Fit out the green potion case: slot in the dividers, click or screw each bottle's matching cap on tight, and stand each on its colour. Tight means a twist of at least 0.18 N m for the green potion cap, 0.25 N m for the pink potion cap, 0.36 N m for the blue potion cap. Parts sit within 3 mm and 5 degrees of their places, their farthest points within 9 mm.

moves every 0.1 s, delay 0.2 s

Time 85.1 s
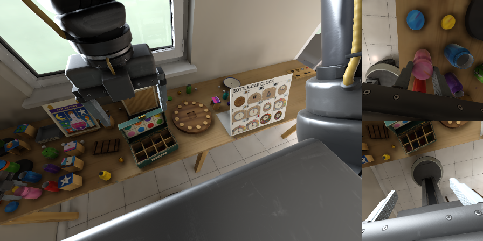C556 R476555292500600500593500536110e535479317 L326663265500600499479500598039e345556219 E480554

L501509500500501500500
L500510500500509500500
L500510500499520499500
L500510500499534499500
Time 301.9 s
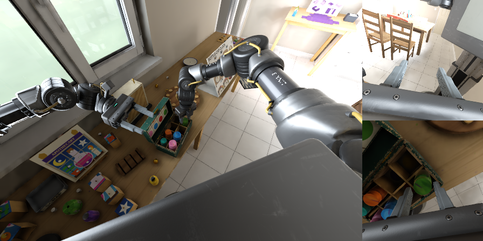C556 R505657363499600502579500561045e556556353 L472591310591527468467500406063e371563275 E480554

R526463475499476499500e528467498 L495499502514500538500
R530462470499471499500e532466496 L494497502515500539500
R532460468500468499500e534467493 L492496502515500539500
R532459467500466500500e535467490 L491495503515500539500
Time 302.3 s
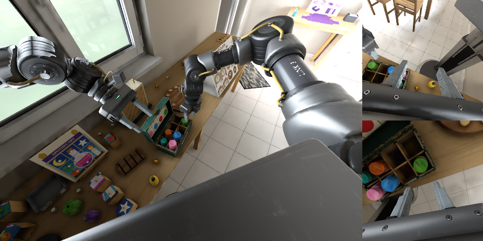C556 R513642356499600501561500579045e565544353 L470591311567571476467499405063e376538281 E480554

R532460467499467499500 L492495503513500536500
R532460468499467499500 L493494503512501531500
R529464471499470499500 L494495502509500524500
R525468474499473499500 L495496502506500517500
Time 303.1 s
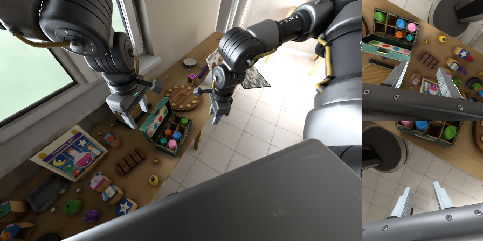C556 R535614334499600500486500599045e590522344 L465588313500600500467500406063e411501287 E480554

R501499499
hold
hold
hold
hold
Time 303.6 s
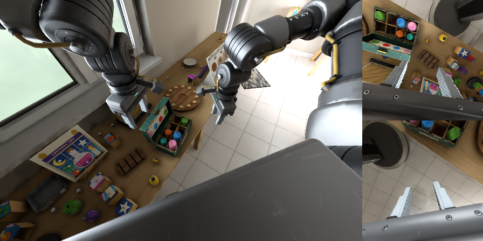C556 R537612332499600500480500598045e593520343 L465588313500600500467500406063e411500287 E480554

L499500499
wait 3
B500500496
B500500483
B500500464
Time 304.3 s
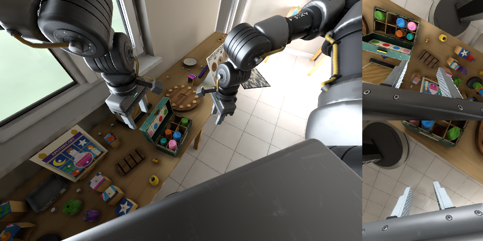C556 R537612332499600500481500598045e593520343 L465588313500600500467500406063e411500287 E480554

R503500499 L502500500 B500500448
L504500501 B500500439
B500500438
B500500445
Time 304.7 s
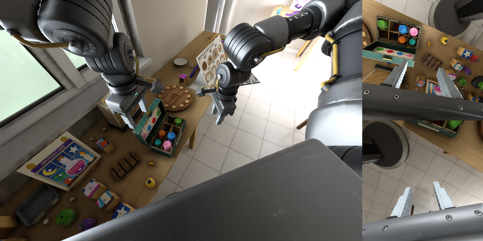C556 R537612332500600500481500598045e594520343 L465588313500600500467500406063e412500287 E480554

B500500457
B500500474
R497499500 L497500499 B503500491
R497500501 L497500499 B513500500
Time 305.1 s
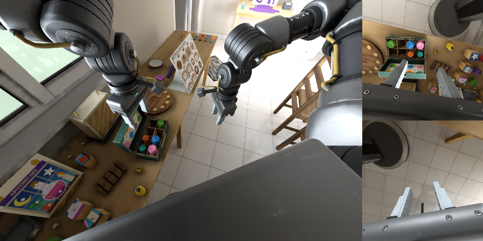C556 R537612332499600499481500598045e593520342 L465588313500600500467500406063e411500287 E480554

B528500502
B543500501
B551500500
B551500500
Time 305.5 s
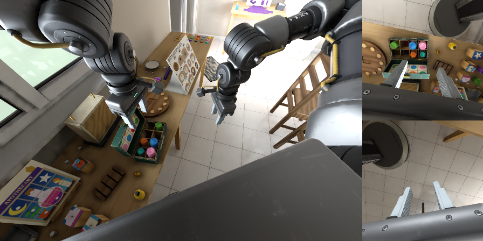C555 R537611333499600500481499598045e592521345 L465587313500600501467501406063e410500289 E480554

B547500500
B535500500
R502497494501500500500 B518500500
B504500501
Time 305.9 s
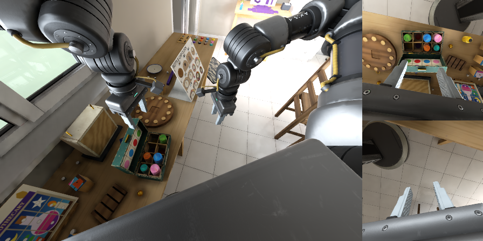C556 R537612332499600499481501598045e593520342 L465588312500600500467500406063e411500287 E480554

B499500505
B499500510
B500500517
B500500522
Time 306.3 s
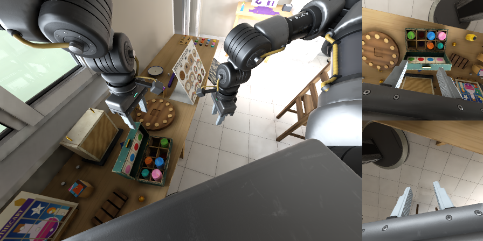C555 R537612333499600500481500598045e592520344 L465587313500600500467500406063e410500287 E480554

R497501502 B500500527
B500500531
B500500537
B500500542
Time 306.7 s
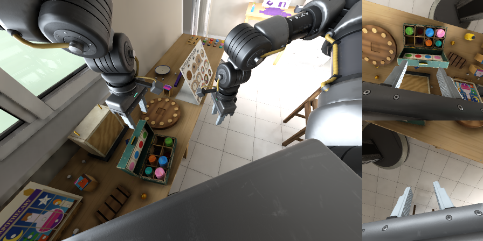C556 R537612332499600500481500598045e593520342 L465588312500600500467500406063e411500286 E480554

L499500500 B500500546
B500500549
B500500554
L499500499 B500500558
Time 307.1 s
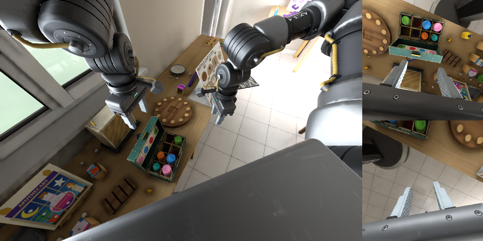C556 R537612332499600500481500598045e590520345 L465588313500600500467500406063e409500285 E480554

R499499499 B500500562
B500500567
B500500570
B500500573
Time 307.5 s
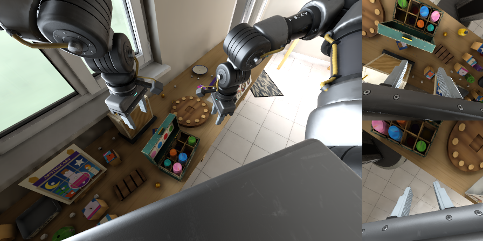C556 R537612332499600500481500598045e589520345 L465588313500600500467500406063e409500285 E480554

B500500575
B500500578
B500500580
B500500581
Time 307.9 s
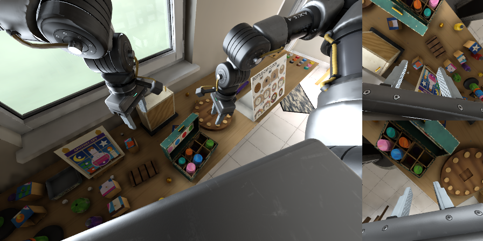C556 R536612332499600500481500598045e588520345 L465588313500600500467500406063e409500284 E480554

B500500583
B500500584
L500499499 B500500586
B500500586
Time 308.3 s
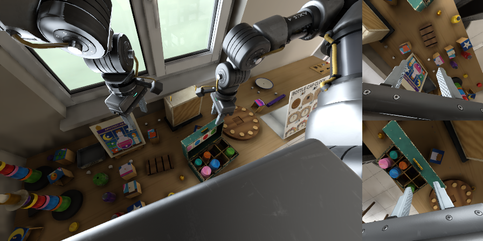C556 R537612332499600500481500598045e592520343 L465588313500600500467500406063e411500287 E480554

B500500587
B500500586
B500500587
B500500585
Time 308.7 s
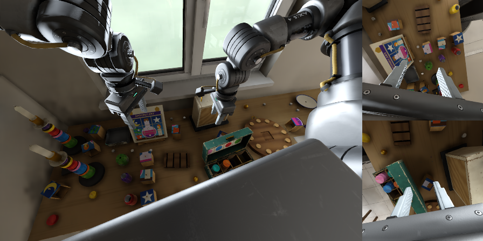C556 R537612332499600500481500598045e592520343 L465588312500600500467500406063e411500287 E480554

B500500583
B500500583
B500500581
B500500580
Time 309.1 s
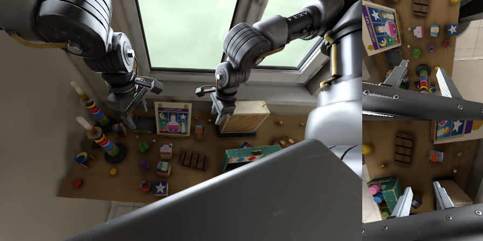C556 R537612332499600500481500598045e592520343 L465588312500600500467500406063e411500287 E480554

B500500576
B500500573
B500500571
B500500567
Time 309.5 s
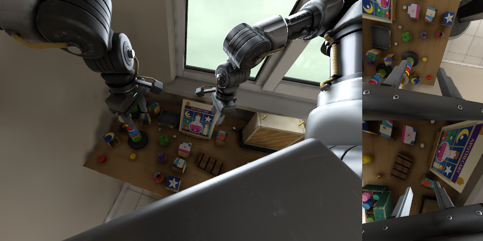C556 R537612332500600500481500598045e592520343 L465588312500600500467500406063e411500287 E480554

B500500564
B500500560
B500500557
B500500553
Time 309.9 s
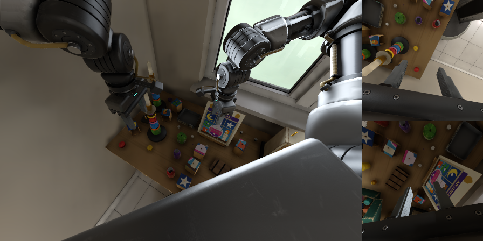C556 R537612332500600500481500598045e592520343 L465588312500600500467500406063e411500287 E480554

B500500549
B500500544
L501500500 B500500539
R501500500 B500500534
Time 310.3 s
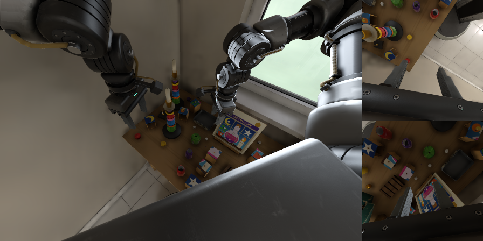C556 R537612332500600500481500598045e592520343 L465588313500600500467500406063e411500287 E480554

B500500529
B500500524
B500500519
R501500499 B500500514
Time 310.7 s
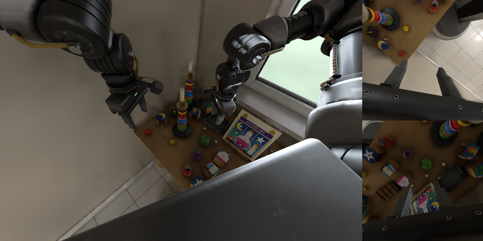C556 R537612332500600500481500598045e593520343 L465588313500600500467500406063e411500287 E480554

L501500500 B500500509
hold
hold
hold
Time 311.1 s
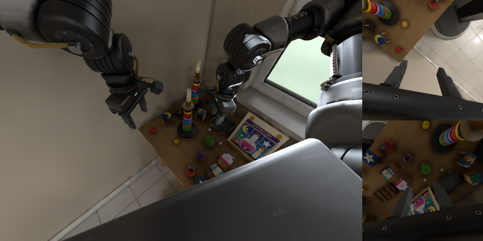C556 R537612332500600500481500598045e593520343 L465588313500600500467500406063e411500287 E480554

R500502500 L500502500
R500509500e500509500 L499509500e500509500
R500518500e500518500 L499518500e500518500
R500525500e499524501 L500525500e500524500
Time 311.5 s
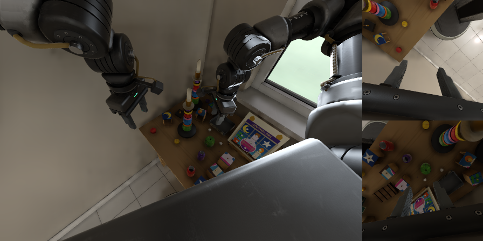C556 R537612332499600500481500598045e592521343 L465588313500600500467500406063e411500287 E480554

R500527500e499526501 L500527500e500526502
R500525500e499525501 L500525500e500525501
R499521500e500522500 L500521499e500522500
R499514500e501516498 L500514499e500517497
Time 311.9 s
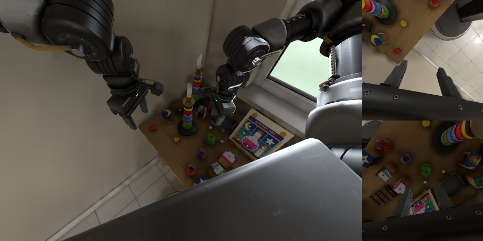C556 R537613332500600500481500598045e592521343 L465589313500600500467500406063e411501288 E480554

hold
hold
hold
hold
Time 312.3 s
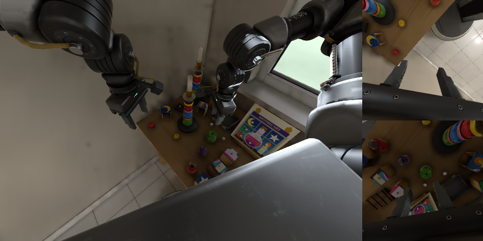C556 R537611332499600500481500598045e593520343 L465587313500600500467500406063e411500287 E480554

hold
R502503509501504500500
R505505519501509500500
R509508533502515501500
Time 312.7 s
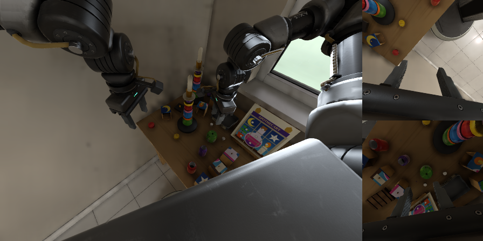C556 R537612333499600500482500598045e593521343 L465588313500600500467500406063e411500287 E480554

R511511544503520502503
R511515555504525502500
R511518560504528502500
R510519563505529503500e501515503 L499501500
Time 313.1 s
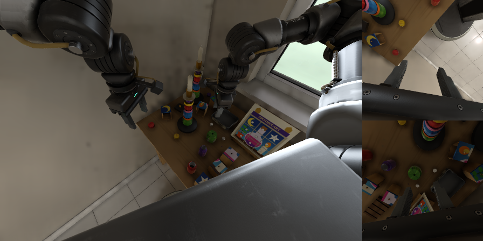C556 R540615347498600503504497600048e597524342 L465588313500600500467500406063e411500287 E480554

R510520564505529503500e499513504
R509519563505529504500
R509520563505529504500
R509521563505529505503
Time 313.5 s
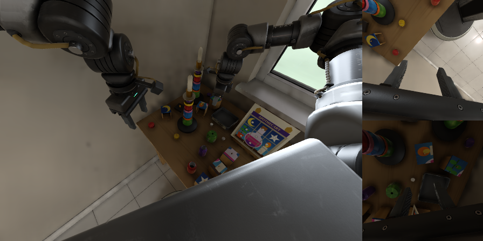C556 R544623372497600509543493590048e598531343 L465588313500600500467500406063e411500287 E480554

R508523563504529506500
R507526561504529506500
R506529558504528506500e471525512
R504531550504525506500
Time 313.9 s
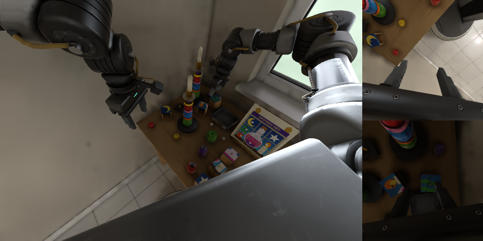C556 R547632397495599515575494566051e593539347 L465588313500600500467500406063e411500287 E480554

R502530540504522505500
R500525527503517504500
R499517518502511503500
R499509509502505502500
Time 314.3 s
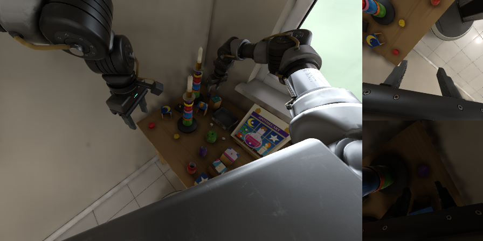C556 R549645416494598521593498537051e581551351 L465588313500600500467500406063e411501287 E480554

R498503503501502501500
hold
hold
hold
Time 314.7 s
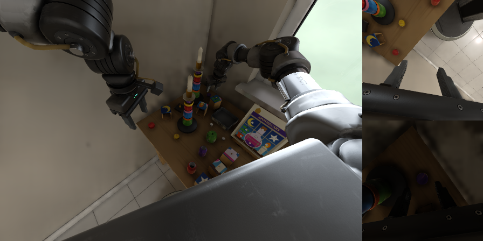C556 R548648419493597523595500530051e577556352 L465588313500600500467500406063e411501287 E480554

R499506502
R499513504
R498521506
R498525507501500500500
R498524506
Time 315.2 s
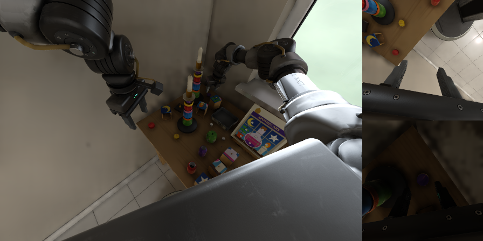C556 R548651420493597523595500530051e573560352 L465588313500600500467500406063e411501287 E480554

R498522505
R499517504
R499513502
R499506501
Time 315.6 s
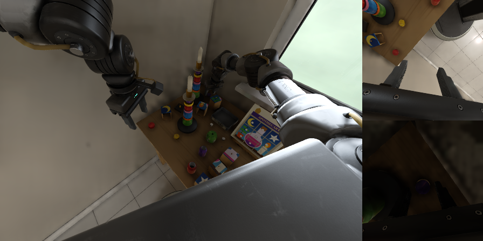C556 R547660422493597523595500530051e568566351 L465588313500600500467500406063e411501287 E480554

R500503500
hold
R500500500500499500460
R500499500500499500460
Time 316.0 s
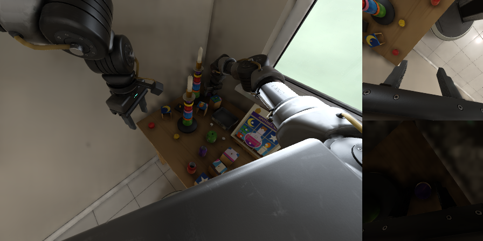C556 R547664423493597523595500530051e564570351 L465588313500600500467500406063e411501287 E480554

R500499500500500500460
R500499500500500500460
hold
hold
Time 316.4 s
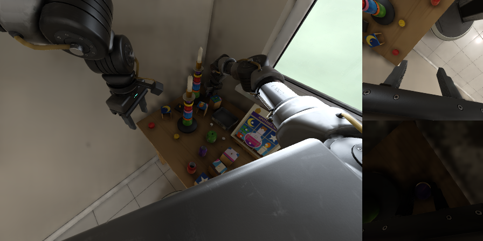C556 R547664423493597523595500531032e564570351 L465588313500600500467500406063e411501287 E480554

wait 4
R500491498
R501481495
R503467492500499500500
R503459487499497499500e532462499
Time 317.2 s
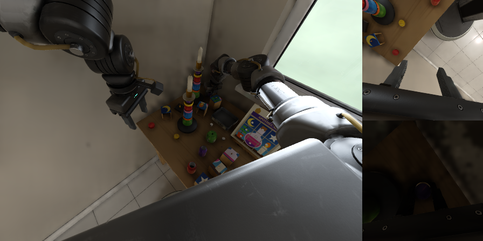C556 R547663423493597523595500531032e565569351 L465588313500600500467500406063e411501287 E480554

R501457480498488498500
R500461472497478495500
R497465463496469494500
R494470454495462493500
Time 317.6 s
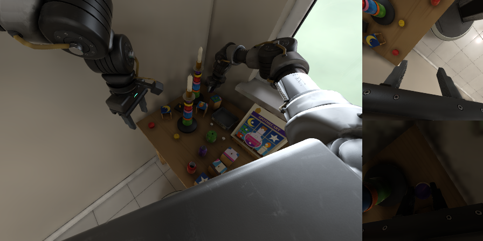C556 R548647418493597523593498537032e578555352 L465588313500600500467500406063e411500287 E480554

R492478446494458493500e520470492
R489486440494457494500e517475492
R487491436494456495500e516480492
R486494435494456497500e510484494
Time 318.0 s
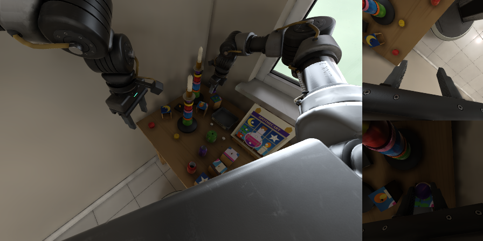C556 R546635401493599514564494577032e588541349 L465588313500600500467500406063e411500287 E480554

R486495434494455498500
R486495434494455499500
R485495435494456500500
R485495436494456501500
